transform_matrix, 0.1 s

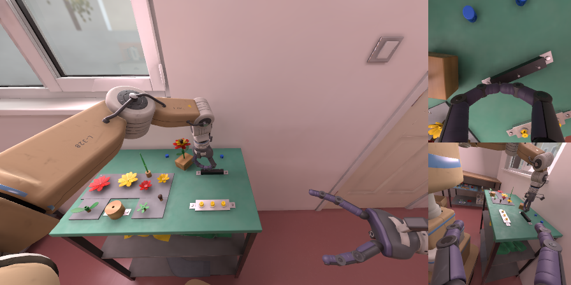R 357 -155 168, -8 97 -21, 97 12 19, 126, tips 0 -74 146, 0 74 147. L 526 240 33, 5 0 -100, -1 -100 0, 0, tips 0 8 130, 0 -6 130. Base. Camera 113 30 530, 75 29 -60, 36 -93 0
right matrix: -0.216 0.973 -0.080 0.357 0.193 0.123 0.974 -0.155 0.957 0.195 -0.214 0.168; gripper: 0.126; thumb: 0.000 -0.074 0.146; index: 0.000 0.074 0.147
left matrix: 0.999 -0.009 0.045 0.526 -0.009 -1.000 0.001 0.240 0.045 -0.002 -0.999 0.033; gripper: 0.000; thumb: 0.000 0.008 0.130; index: 0.000 -0.006 0.130
base: 0.000 0.000 0.000

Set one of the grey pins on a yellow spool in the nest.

right matrix: -0.217 0.973 -0.080 0.357 0.194 0.123 0.973 -0.155 0.957 0.195 -0.215 0.168
left matrix: 0.999 -0.009 0.045 0.525 -0.009 -1.000 0.001 0.239 0.045 -0.002 -0.999 0.040; thumb: 0.000 0.005 0.128; index: 0.000 -0.002 0.128
base: 0.000 0.000 -0.001
